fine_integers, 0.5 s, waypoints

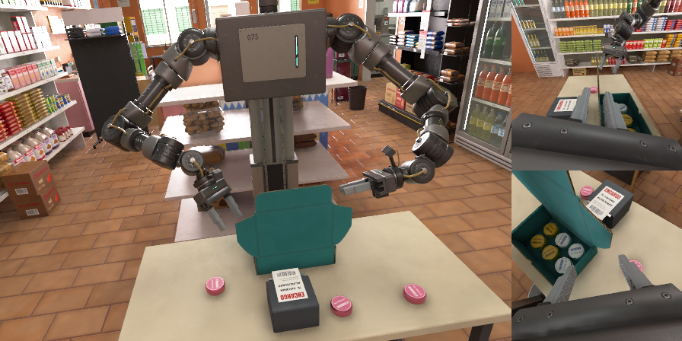R 425 -188 182, 40 47 -79, 81 -58 6, 72. L 461 152 269, 5 -99 -14, -96 -1 -27, 24. Base. Camera 1276 -119 736, -91 2 -42, 6 99 -8
42478,-18824,18170,-24390,-12908,-8810,7234,46142,15167,26870,12016,-15038,13582,2358,0,0,0

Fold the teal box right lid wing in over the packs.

46958,-19754,21362,-19338,-17810,-6654,7234,46466,10232,26470,12027,-15037,13581,2358,1,0,2
